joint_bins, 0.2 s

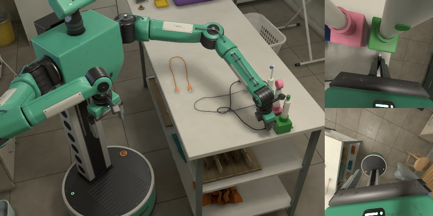R joints 113 49 -89 119 -68 98 -108, 461 -197 363, 0 0 -100, 0 -100 0, 110. L joints 85 40 -109 56 85 -66 79, 759 458 36, 13 19 -97, 85 -53 0, 9. Torso joints 705. Base. Camera 1314 -726 1345, -53 50 -68, 72 69 -6

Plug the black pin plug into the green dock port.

128 128 128 128 128 128 128 255 127 127 129 124 129 128 125 1 128 128 128 128
